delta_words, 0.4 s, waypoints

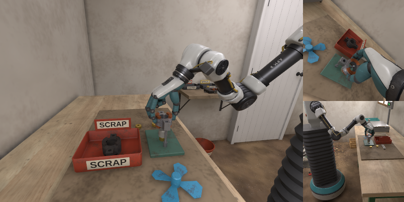R 44 196 419, 1 100 0, -99 1 -17, 50, tips 15 13 125, 24 78 126, 6 77 126, -10 43 56, -22 41 51. Base. Camera 307, 1 31 95, 100 -2 0

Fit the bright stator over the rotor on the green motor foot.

R down 18 close 15t502527495i498486498m500486496r500500500l501499501 B500500500
